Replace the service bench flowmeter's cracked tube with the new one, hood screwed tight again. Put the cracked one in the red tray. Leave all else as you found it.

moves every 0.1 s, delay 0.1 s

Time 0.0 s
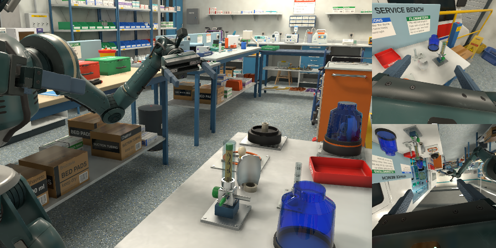C517 R452525386553529580415510552110e358540322 L507541510545536418411512456110e432576564

hold
B500501500
B501503498
B502506497
B502510495
B503514494
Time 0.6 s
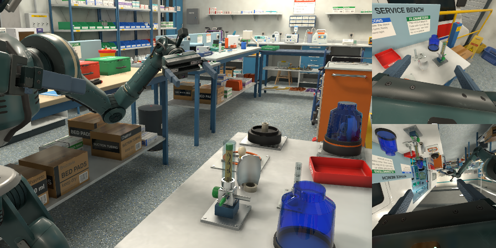C517 R452525386553529580415510552110e358540323 L508540510545536418411512457110e433576565

B504517492
B505519491
B506522489
B506525488
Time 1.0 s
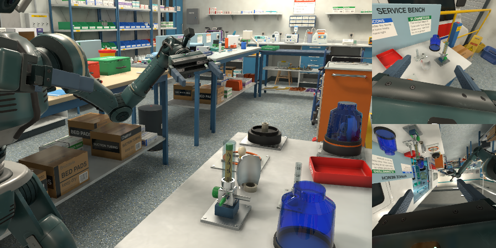C517 R454525391555529579417510554110e358540329 L513541513543536417410512458110e439576569

B507528486
B508530485
B508532484
B508534484
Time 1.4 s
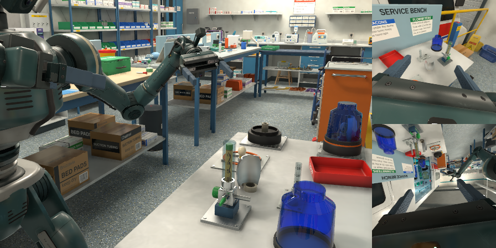C517 R459525398558529576419510558110e360540343 L523541518539536415408512463110e453576579

B509536483
B510538482
B510538481
B510539481
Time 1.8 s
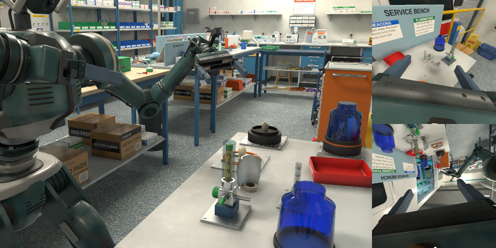C517 R463525406561529574422510561110e362540353 L533541523535536414407512467110e464576586

B510540481
B510541480
B511541480
B511541480
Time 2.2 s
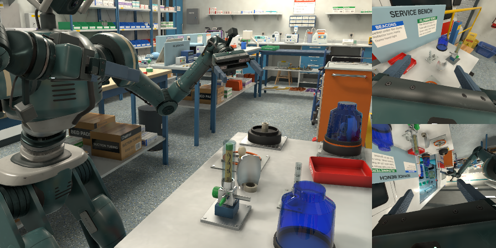C517 R470525416566529570425510566110e366540369 L546541528531536412405512472110e480576595

B511540480
B510539480
B510538482
B509537482
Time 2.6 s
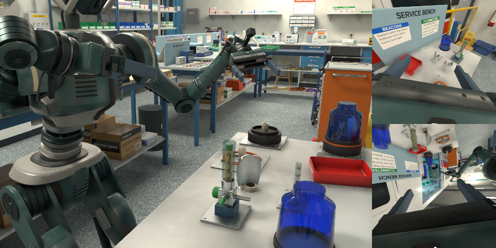C517 R478525426570529565430510571110e371540388 L561541533525536410403512478110e502576605

B509536483
B508534484
B508532485
B508529485
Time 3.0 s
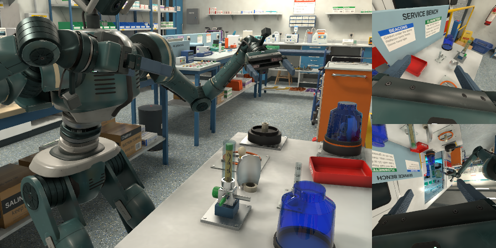C517 R484525433573529562433510573110e375540398 L571540537521536409402512483110e514576610

B507527486
B506525488
B505522490
B505519491
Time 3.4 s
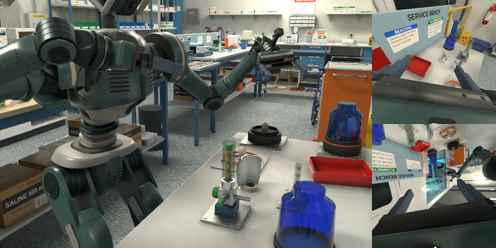C517 R489525439575529559436510576110e379540408 L581541539517536408402512487110e526576615

B504516492
B503513493
B502510495
B502506497
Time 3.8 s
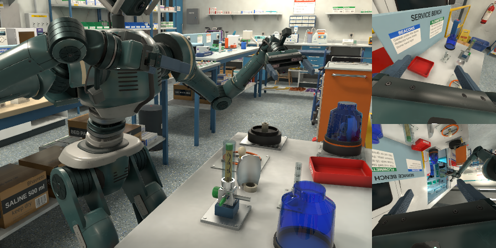C517 R493525442577529558438510578110e382540414 L587541540515536408401512489110e534576617

hold
hold
hold
hold
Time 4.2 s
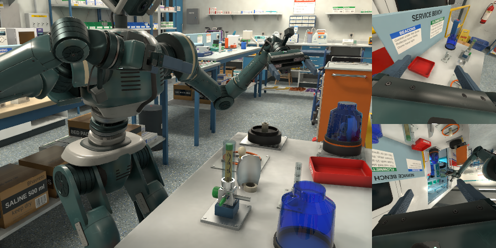C517 R493525443577529557438510578110e382540415 L588541540514536408401512489110e535576617

hold
hold
R503502500504501503500 L497501497500500500460
R507505500509503507500 L493503492501501500460
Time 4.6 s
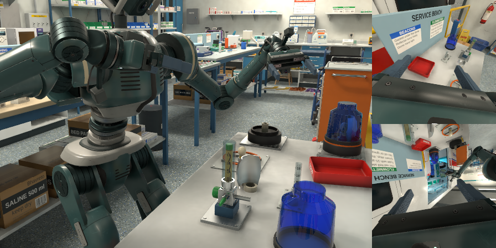C517 R493525443577529557438510578110e382540415 L588541540514536408401512489110e535576617

R514510500516507514500 L486505485501501501460
R518514501522510520500 L479507478502502501460
R520516501527513527500 L472510471503503501460
R520517500530516532500 L468512466503503501464
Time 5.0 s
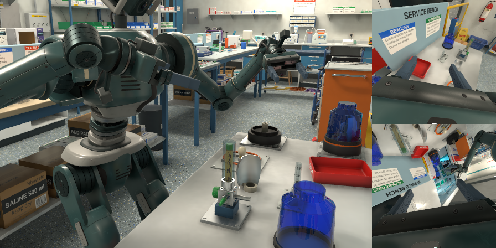C517 R500531443575533557452468582110e391544412 L579544531511539409401511492072e535577617

R518515500530519534500 L465513464504504502500
R516515500529521536500 L463513463505505502500
R514514499526523537500 L464513464505506503500
R513514499525525538500 L463513463506507503500e518493487
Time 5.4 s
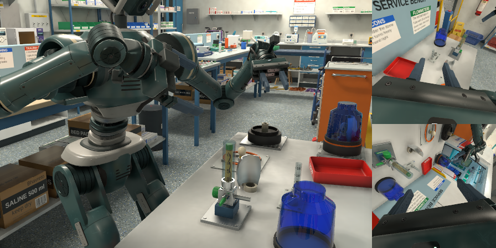C517 R507536443571546553495428569110e398544409 L567549517506545411400509498045e537575616

R512513499522528538500 L463513463506507503500e521495479
R511513499520530538500 L463513463506506503500e521498472
R511513499517532538500 L464513464505506503500e519502465
R510514499514535538500 L464513464505506502500e517507459
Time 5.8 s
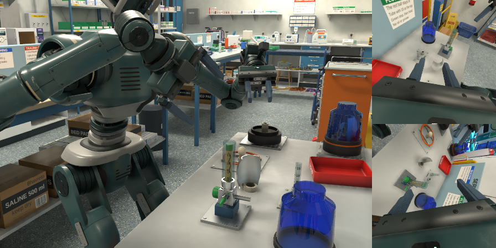C517 R512542443559568544559426534110e411539406 L551554502496552415400505508045e545573608

R511514498510538537500 L465513463505505502500e513510454
R511513498507539535500 L466511464504504502500
R511514498503540532500 L470510469503503501500
R510515498499540530500 L476509475502502501500
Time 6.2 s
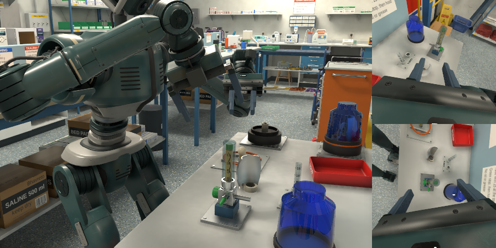C517 R516548442537589528593467483110e429531406 L537560486489558419401501514045e551576590

R510515498495540528500 L484506483
R510517498493538525500 L490503490501501501500
R510520498492532520500e534481515 L495501496
R510522499492525514500e525479514
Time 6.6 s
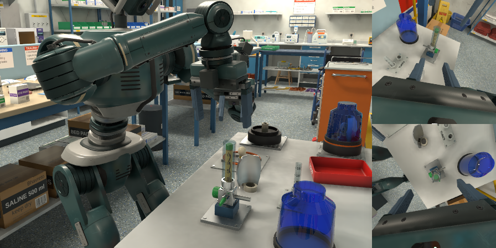C517 R521555441509599507576498435110e447523411 L531562480487559421401500516045e551579580

R509525499494515507500e514486509 L500500500
R507529500e507502503
R504530499500500500500e502511499
R502530500
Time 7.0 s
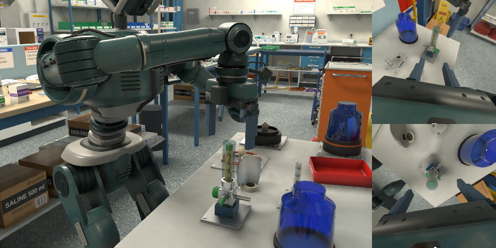C517 R524568441500600500563500422110e454520414 L530562479487559421401500516045e551579579

R501524501
R500515501
R500507500
hold
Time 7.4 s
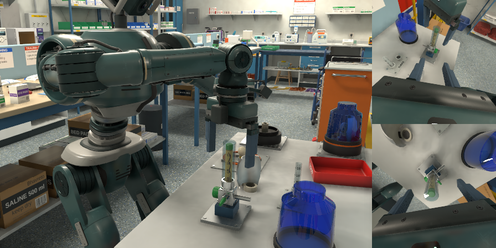C517 R524575441500600500563500423110e454523414 L531562480487559421401500516045e551579579

R500500500
hold
R500500500500500500460
R500503501500500500460
R500506502500500500460
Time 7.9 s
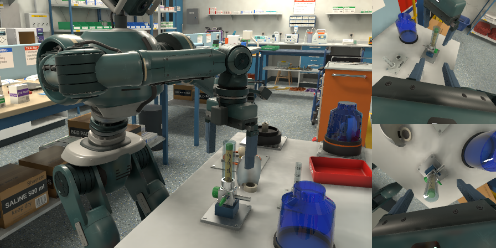C517 R524575441500600500563500423105e454523414 L531562480487559421401500516045e551579579

R501509503500500500460
R501510503500500500460
R500510503500500500460
R500508502
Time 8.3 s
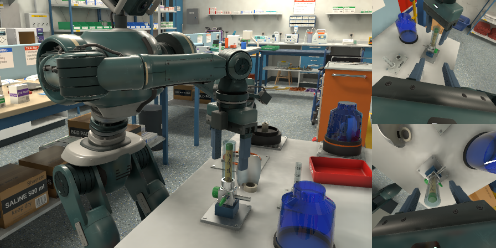C517 R525579442500600500563500423069e455525414 L531562480487559421401500516045e551579579

hold
R500501501500500500470
R500500500
hold
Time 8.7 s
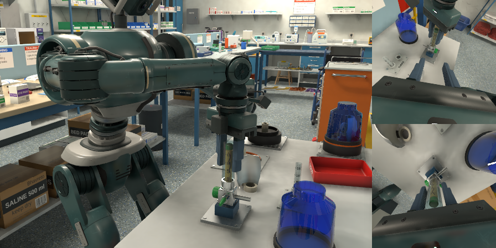C517 R524581443500600500563500423029e455526414 L531562480487559421401500516045e551579579

hold
R500500500500489500500
R500500500500475500500
R500500500500459500490
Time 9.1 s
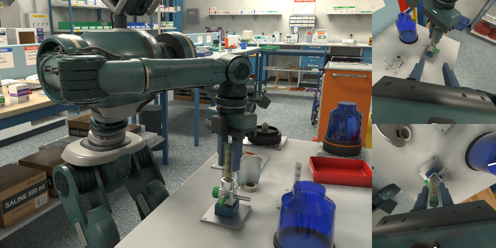C517 R524581443500600500567500426029e455526414 L531562480487559421401500516045e551579579

R500500500501447500500
R500500500501441500500
R500500500501440500500
R500500500501440501500
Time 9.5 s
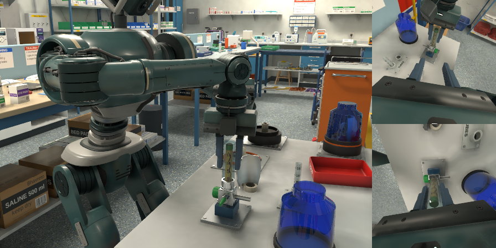C517 R524581443500600500599500486029e455527414 L530562480487559421401500516045e551579579

R500500500501441501500
R500500500501440501500e500500500
R500500500501439501500
R500500500501440501500
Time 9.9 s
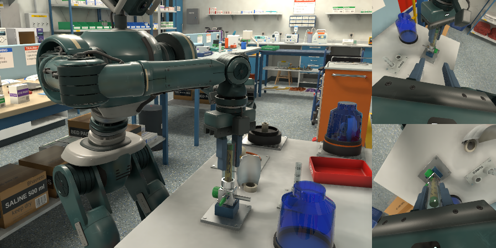C517 R524581443501600500575500566029e455527414 L530562480487559421401500516045e551579579

R500500500501440501500
R500500500500440501500
R500500500500439501500
R500500500500440501500
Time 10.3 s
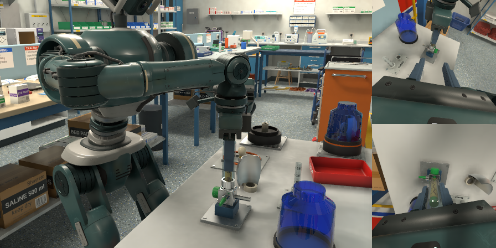C517 R524580443501600500498500600029e454528414 L530562480487559421401500516045e551578579

R500500500500441501500
R500500500500440501500e502498501
R500500500500440501500
R500500500500441501500
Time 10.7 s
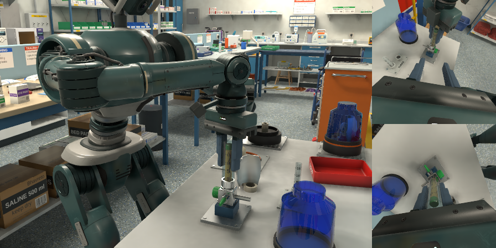C517 R524580443501600500422501563029e454528414 L531562480487559421401500516045e551578579

R500500500500440501500
R500500500500439501500
R500500500500440501500
R500500500500440501500
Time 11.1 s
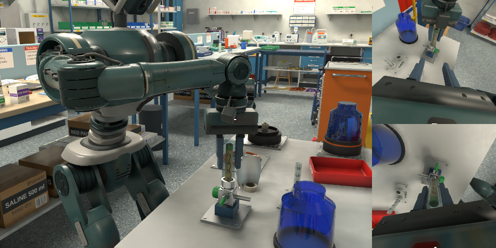C517 R524580443501600501402501482029e455529414 L531562480487559421401500516045e551578579

R500500500500440501500
R500500500500440500500
R500500500500439500500
R500500500500440500500
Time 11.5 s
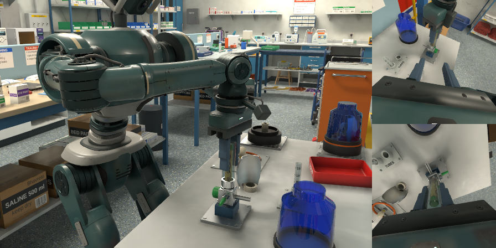C517 R525580443500600501450501413029e455529414 L531562480487559421401500516045e551578579

R500500500500444500500
R500500500500465500500
R500501500500487500500
hold
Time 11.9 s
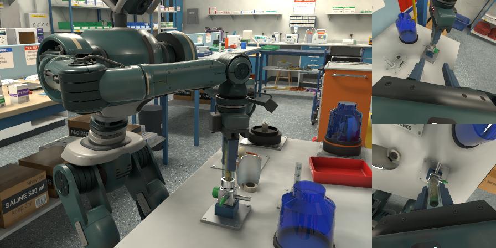C517 R525580443500600500521500402029e455530414 L531562480487559421401500516045e551578579

hold
R500501500500499500510
R500501500500502500509
R500500500500523500500e500496500 Le501500500
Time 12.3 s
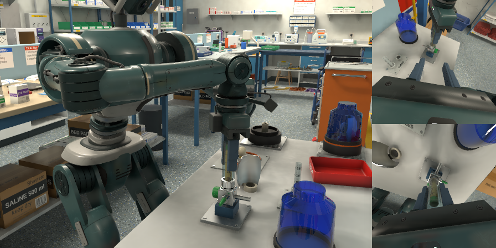C517 R525580443500600500523500403033e455530414 L531562480487559421401500516045e551578579

R500499500500546500500
R500499500499558500500
R500500500499560500500
R500500500500561500500
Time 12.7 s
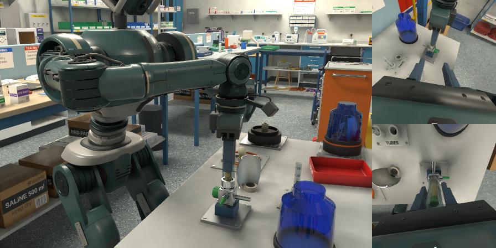C517 R525580443500600500460500409038e455529414 L531562480487559421401500516045e551578579

R499500500500562500500
R500500499500562500500
R500500500500561500500
R500500500500561500500e500497500
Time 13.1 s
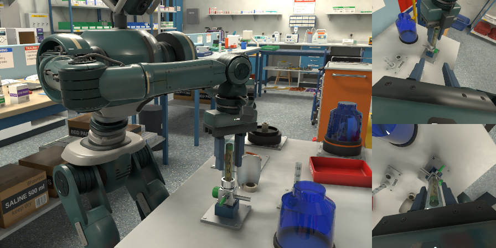C517 R524580443500600500407500463038e455529414 L531562480487559421401500516045e551578579

R500500500499562500500
R500500500499562500500
R500500500500561500500
R500500500500561500500
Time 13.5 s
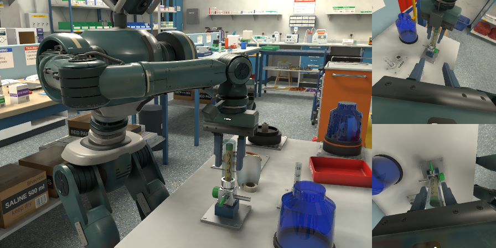C517 R524580443500600500413500548038e455528414 L531562480487559421401500516045e551578579

R500500500499561500500
R500500501499560500500e499495500
R500500500499560500500
R500500500500561500500
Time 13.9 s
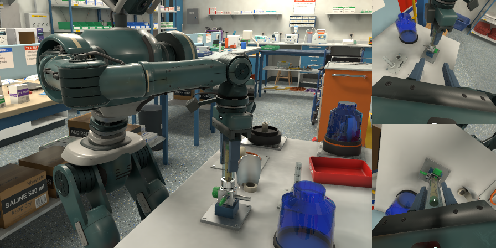C517 R524580443500600500481500598038e455528414 L531562480487559421401500516045e551578579

R500499500500562500500
R500500500500561500500
R500500500499562500500
R500500500499561500500
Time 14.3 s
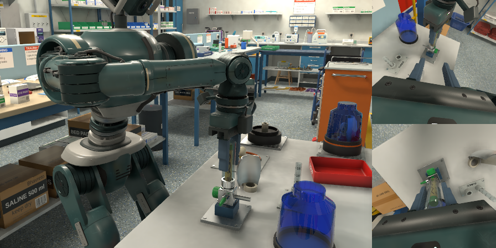C517 R524580443500600501564500577038e455527414 L531562480487559421401500516045e551578579

R500500500499556500486
R500500500500536500500
R500500500500509500500
R500500500500477500500
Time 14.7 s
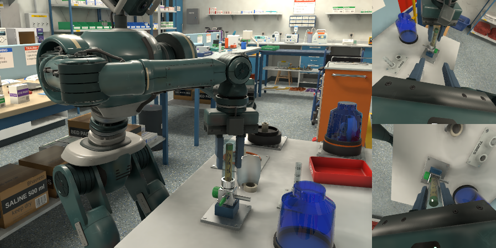C517 R524580443500600500599500513029e455527414 L531562480487559421401500516045e551578579

R500500500500452501500
R500500500500441500493
R500500500500439500504
R500500500500439501500e502499501
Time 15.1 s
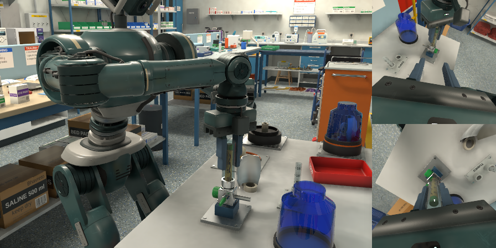C517 R524580443500600500571500570028e455528414 L531562480487559421401500516045e551578579

R500500500500439501500
R500499500500440501500
R500499500500439501500
R500499500501439501500
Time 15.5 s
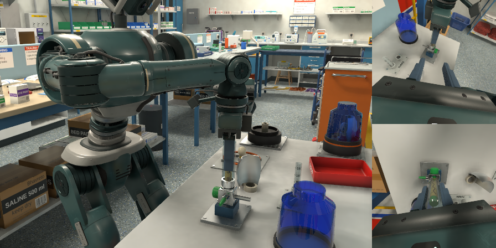C517 R524580443500600500502500600028e455528414 L530562480487559421401500516045e551578579

R500499500501438501500
R500499500500439501500
R500499500500439501500
R500499500500440501500e502497501
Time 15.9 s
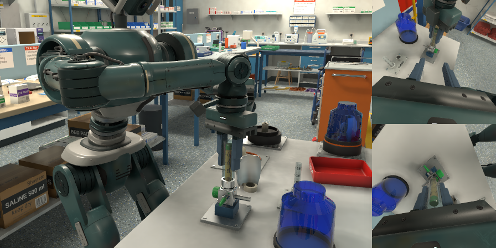C517 R524580443501600500424500565028e455529414 L531562480487559421401500516045e551578579

R500499500500439501500
R500499500500438501500
R500499500500439501500
R500499500500440501500
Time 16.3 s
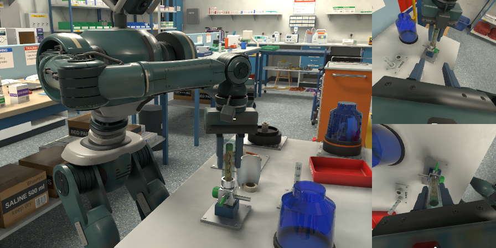C517 R524580443501600500401501483028e455528414 L530562480487559421401500516045e551578579

R500498500500440501500
R500498500500440501500
R500498500500439501500
R500498500500439501500
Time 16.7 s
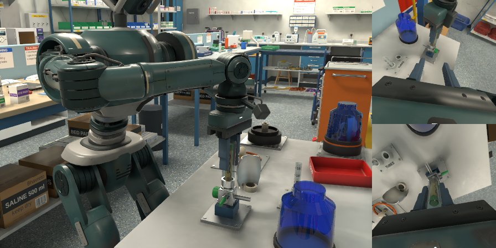C517 R524580443501600500458500409028e455529414 L531562479487559421401500516045e551578579

R500498500500443501500
R500498500500463501500
R500498500500486501500
hold
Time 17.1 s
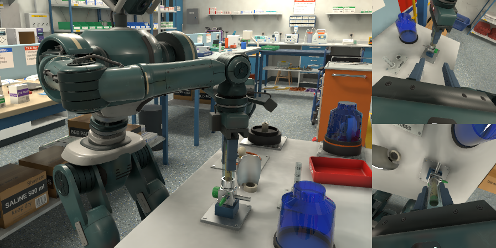C517 R524580443501600500520500402028e455530414 L531562479487559421401500516045e551578579

hold
R500500500500500500500
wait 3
R500499500500499501510
R500498500500502501509
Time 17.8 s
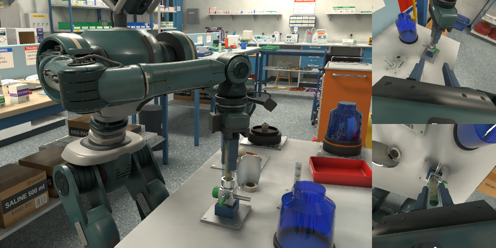C517 R524580443501600500523500403028e455530414 L531562480487559421401500516045e551578579

R499499500500523501500
R499500500500546500500
R499501500499558500500
R500500500499561500500
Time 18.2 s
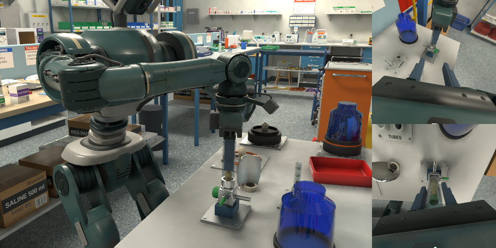C517 R524580443500600500480500402037e455529414 L531562480487559421401500516045e551578579

R500501500500561500500
R500500500500562500500
R500500500500562500500
R500500500500560500500
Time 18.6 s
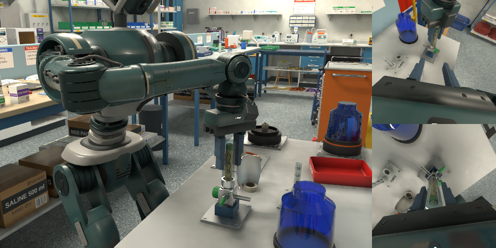C517 R524580443500600500412500453037e455530414 L531562480487559421401500516045e551578579

R500501500499560500500
R500501500499561500500
R500500501500562500500e500497500
R500500500500561500500
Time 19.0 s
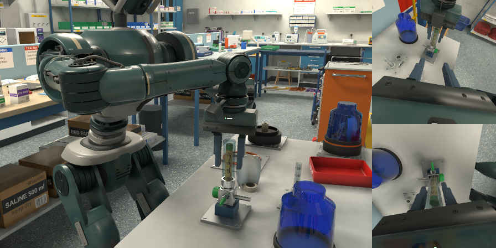C517 R524580443500600500407500538037e455530414 L531562480487559421401500516045e551578579

R500500499499561500500
R500501500499561500500
R500500500499561500500
R500500500500562500500
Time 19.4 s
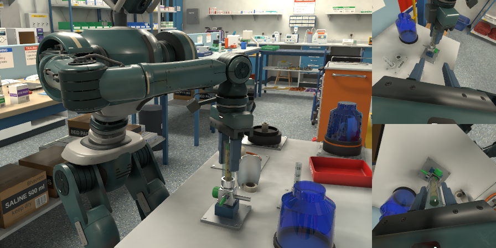C517 R524580443500600500471500596037e455529414 L531562480487559421401500516045e550578580

R500500500500560500500
R500500500499561500500
R500500500499561500500e499496500
R500500501499561500500
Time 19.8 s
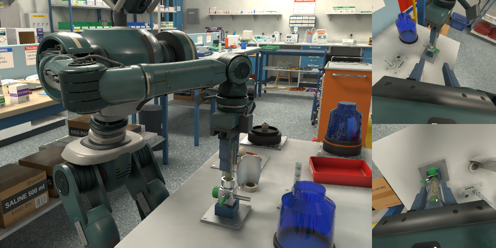C517 R524580443500600500555500583037e455530414 L531562480487559421401500516045e550578580

R500500500499561500500
R500500500500557500486
R500500500500536500500
R500500500500509500500
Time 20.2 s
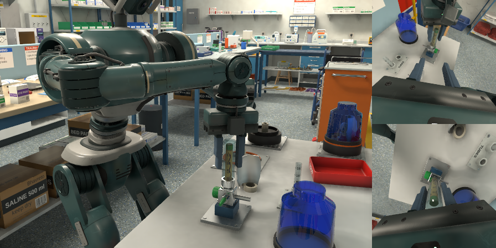C517 R524580443500600500599500516031e455529414 L531562480487559421401500516045e551578579

R500500500500477500500
R500500500500452500500
R500499500500441500493
R500499500500439500504
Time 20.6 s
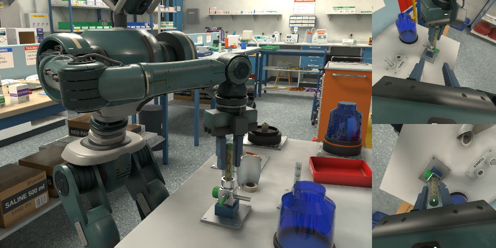C517 R524580443500600500578500562029e455529414 L531562480487559421401500516045e551578579

R500499500500439500500
R500499500500440500500
R500499500500439500500
R499499500501439501500
